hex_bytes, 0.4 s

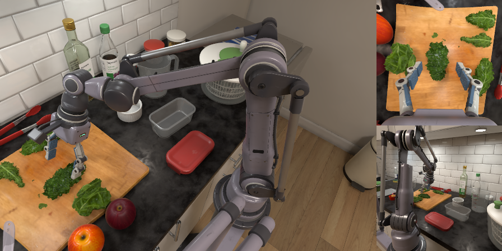R -269 572 347, -28 91 -31, -85 -8 53, 79. Camera 656, 7 75 66, 100 -10 0

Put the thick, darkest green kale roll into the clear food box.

7687DF9A5800800800413
